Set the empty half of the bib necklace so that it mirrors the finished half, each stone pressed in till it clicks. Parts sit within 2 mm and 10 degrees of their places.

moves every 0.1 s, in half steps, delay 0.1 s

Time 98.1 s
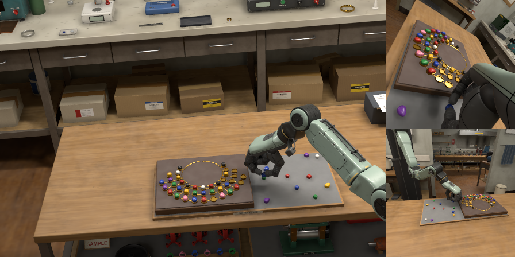C534 R536793611501600501408500540001t522541629i524569631m508554576r486551567e614759535

R459494505499442502500
R459494505499442502500
R463496503499446502500
R469498503499452502500
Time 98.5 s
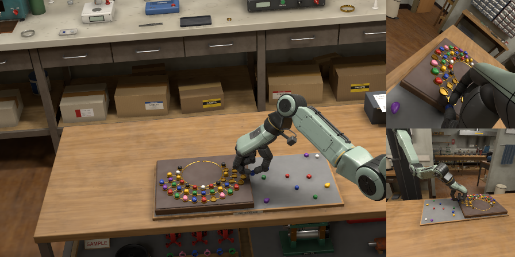C534 R527792613500600500400500496001t522541629i524569631m508554576r486551567e607750547

R475500502500462500500
R479500503500470500500
R485506503500478500500
R492508501500486500500
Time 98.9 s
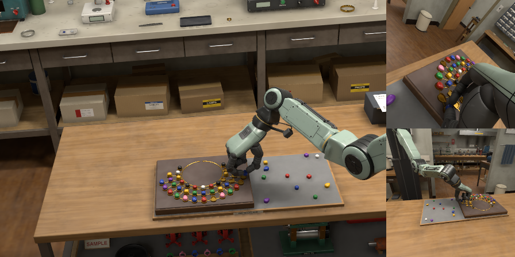C534 R522792613500600500405500469001t522541629i524569631m508554576r486551567e599739557

R496506499
Rt502507496i501494497
Rt502505497i501496498
hold
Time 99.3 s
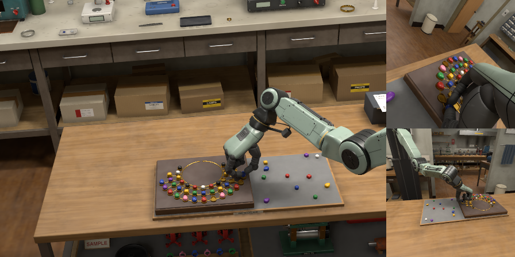C534 R521793613500600500406500465001t522541629i524569631m508554576r486551567e597737559

R502500501500498500500
R500502503500496500500
R500502503500496500500
R500506503
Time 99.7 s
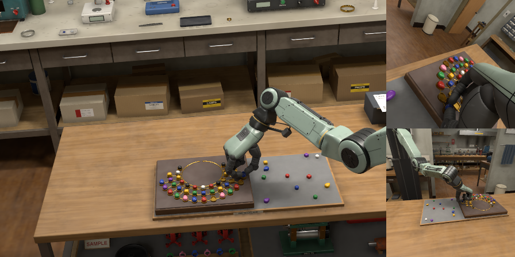C534 R521794613500600500407500463002t523541629i525569631m508554576r486551567e597736559

R500508503500498500500t500503498i500497498
Rt500501500i500499500
R500500500t500499500i500501500
hold
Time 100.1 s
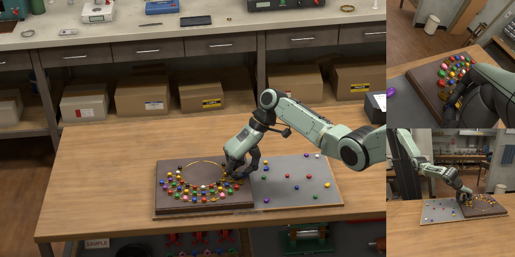C534 R521795614500600500408500462002t522540629i524569631m508554576r486551567e597735560

Rt500498500i500502500
Ri500504500m500499505r500498504
Rt500500499m500499507r500497507
Rt500501500m500500507r500497508
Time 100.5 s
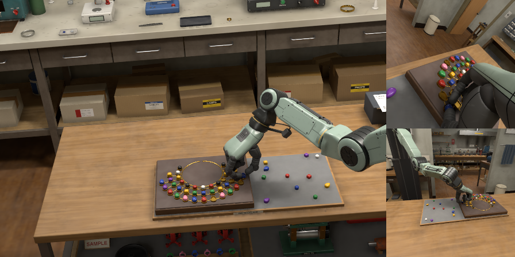C534 R521795614500600500408500462004t522539629i525572631m508553578r486550569e597735560

Ri499500500m500500507r500499507
R500494500m500500506r500500505
R500488500t500502500i500498500m500499506r500500504
R500488503t500505500i501495500
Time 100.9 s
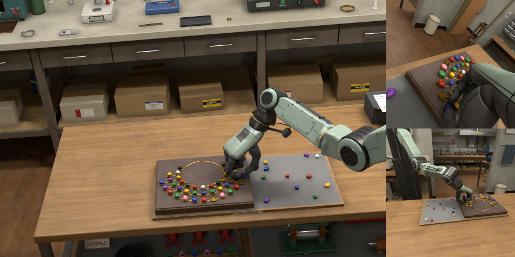C534 R521794614500600500408500462004t522540629i524573631m508553587r486548578e597735560

R500494503i501495500
R500498503t500504500i501495500
R500502503t500503500i501495500
R500504503t500503500i500495500
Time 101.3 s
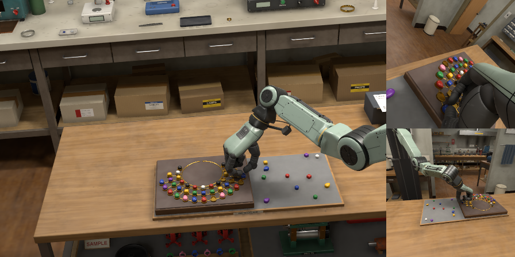C534 R521793614500600500408500462000t523545629i525567631m508552590r486548580e597735560

R500506500t500504500
R500508500t500504500
R501512498t500501499i500497499
R501518498t500503498i501495498m500500497r500501498
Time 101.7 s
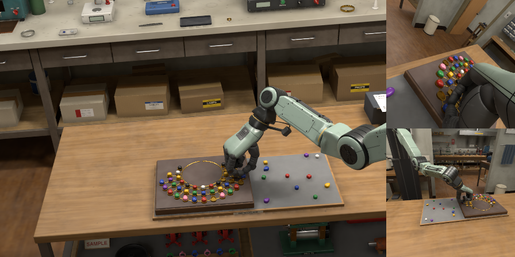C534 R521794615500600500408500462000t522548629i525564631m508552590r486548580e597734561

R501524498t501506496i502492496m500499496r500500496
R504528498t501509495i502491495
R504530498m500500496r500500496
R503530497m500500496r500500497
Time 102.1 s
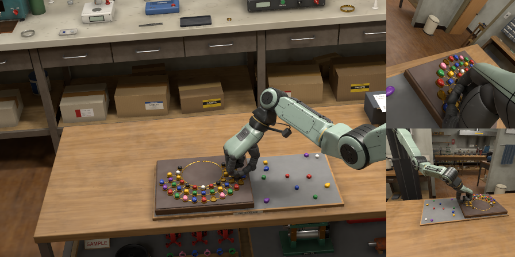C534 R521795615499600501407500462000t523548627i526562629m508552586r486548576e596734561

Rm500500496r500500497
Rt501509498m500500496r500501497
Ri500492498m500500496r500501497
R505524497t501508498r500500497
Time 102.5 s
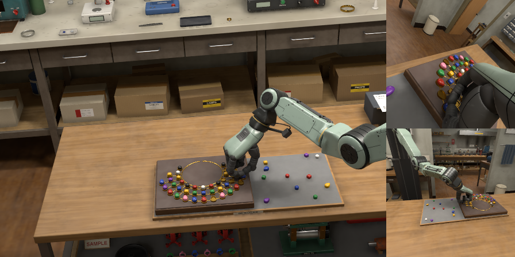C534 R521795615499600501407500462000t523548626i526562628m508552581r486549572e596734561

R511504499498502499500t501504499i500498499m500500501r500499501
R524486502t501495501i499507501m500500503r500499506
R547484506500506500500t500490501i498513501m500500509r500500508
R569490508500510500500t500489501i498513501r500500507
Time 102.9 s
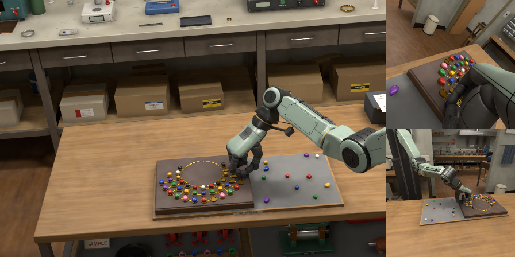C534 R524793615500600500407500463000t523546627i525565629m508552581r486548574e598736560

R586506509500512500500i499508501
R591514513500512500500m500500503
R585520514498512499500m499501502
R575520513498512499500
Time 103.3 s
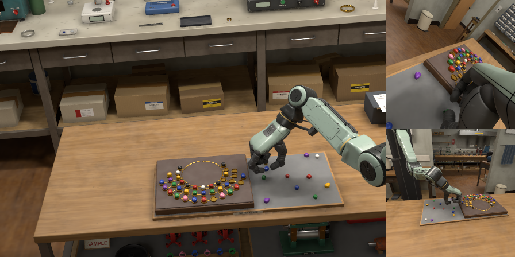C534 R543794617499600500404499472008t522537628i524575630m508552589r486548579e609745556

R562518507498508499500
R547518506500506497500
R530518504501504498500
R516518503
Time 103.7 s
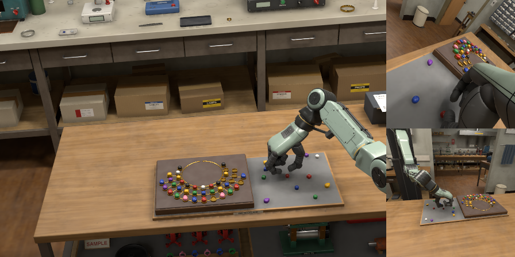C534 R556798619500600500402500478008t522537628i524576630m507553589r486548579e617750553

R506512502
hold
hold
hold
R500512500
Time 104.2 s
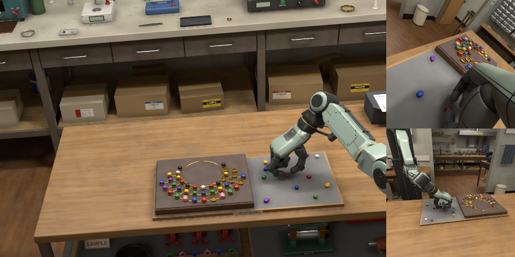C534 R557800619500600500402500479008t522537628i524576630m507553590r486548580e618751552

R500522500t500501500i500499500
R500520500t500505500i500495500
R499510502500502500500
hold
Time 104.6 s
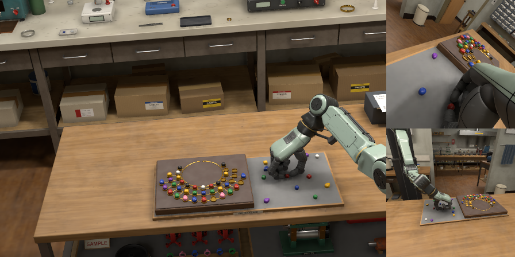C534 R557804619500600500402500478007t522538628i524575630m507553590r486548580e618751552

Ri501496500
Rt500501500i501496500
Rt500502500i501496500
Rt500500499i500499499
